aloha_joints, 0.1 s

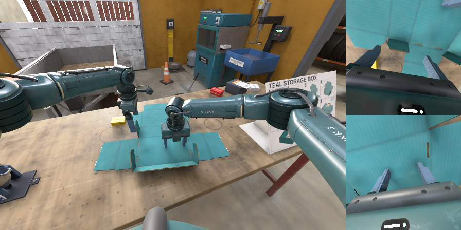R joints 87 19 -104 83 -95 73 -116, 506 -59 15, 8 0 -100, 2 -100 0, 69. L joints 96 15 -107 58 104 -80 -49, 589 114 98, 0 -1 -100, -100 -1 0, 109. Torso joints 426. Base. Head -6 38. Camera 112 -9 487, 79 -8 -61, -10 -99 0
[1.682, 0.268, -1.868, 1.004, 1.817, -1.401, -0.859, 0.99, 1.512, 0.331, -1.808, 1.444, -1.663, 1.279, -2.023, 0.63, 0.426, 0.000, 0.000, 0.000, -0.103, 0.662]

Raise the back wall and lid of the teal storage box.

[1.636, 0.278, -1.875, 1.021, 1.789, -1.361, -0.847, 0.99, 1.490, 0.321, -1.823, 1.427, -1.676, 1.261, -2.021, 0.63, 0.425, 0.000, 0.000, 0.000, -0.102, 0.662]
